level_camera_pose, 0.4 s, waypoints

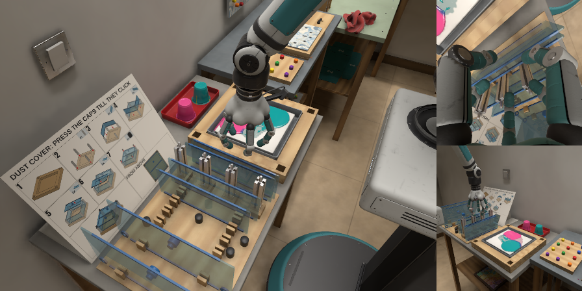R 69 597 575, -1 100 1, -50 0 -87, 65, tips 0 -41 147, 39 -13 147, 24 33 146, -24 33 147, -39 -13 147. Base. Camera 777, 0 73 68, 100 0 0
R517649394499600501450500413065t500500500i500500500m500500500r500500500l500500500 B500500500

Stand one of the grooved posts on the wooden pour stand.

R525650372500600500452500412065m499499500l499500500
